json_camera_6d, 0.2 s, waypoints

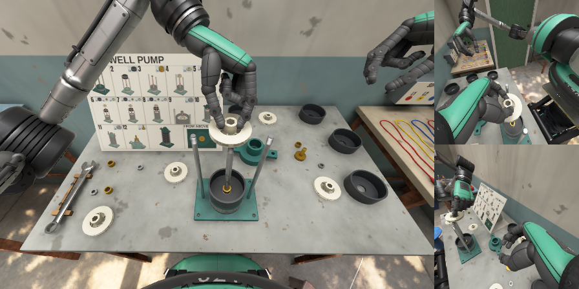R 294 -115 296, -45 77 46, -57 -64 51, 16, tips 15 31 124, 24 62 125, 7 62 125, -10 40 66, -21 39 59. L 17 -39 270, -1 95 30, -100 -2 1, 4, tips 16 -37 124, 15 -66 125, 7 -45 62, -10 -43 56, -22 -42 51. Base. Head 0 45. Camera 472, 0 -63 -78
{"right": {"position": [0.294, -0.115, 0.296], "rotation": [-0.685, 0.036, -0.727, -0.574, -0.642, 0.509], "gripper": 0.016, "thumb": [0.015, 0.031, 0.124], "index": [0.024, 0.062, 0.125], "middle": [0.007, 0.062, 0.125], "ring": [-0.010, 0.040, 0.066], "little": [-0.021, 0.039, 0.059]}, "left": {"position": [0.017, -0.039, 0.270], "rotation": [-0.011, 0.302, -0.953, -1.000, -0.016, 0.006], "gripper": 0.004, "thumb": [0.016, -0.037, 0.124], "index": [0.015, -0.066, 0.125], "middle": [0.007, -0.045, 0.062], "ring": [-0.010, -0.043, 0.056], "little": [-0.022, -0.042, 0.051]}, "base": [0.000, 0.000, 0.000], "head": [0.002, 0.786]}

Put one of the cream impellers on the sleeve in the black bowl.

{"right": {"position": [0.293, -0.115, 0.296], "rotation": [-0.686, 0.036, -0.727, -0.574, -0.642, 0.509], "gripper": 0.015, "thumb": [0.015, 0.031, 0.124], "index": [0.024, 0.062, 0.125], "middle": [0.007, 0.062, 0.125], "ring": [-0.010, 0.040, 0.066], "little": [-0.021, 0.039, 0.059]}, "left": {"position": [0.019, -0.026, 0.270], "rotation": [-0.001, 0.294, -0.956, -1.000, -0.010, -0.002], "gripper": 0.000, "thumb": [0.017, -0.046, 0.121], "index": [0.016, -0.057, 0.123], "middle": [0.007, -0.045, 0.062], "ring": [-0.010, -0.043, 0.055], "little": [-0.022, -0.042, 0.051]}, "base": [0.000, 0.000, 0.000], "head": [0.001, 0.784]}
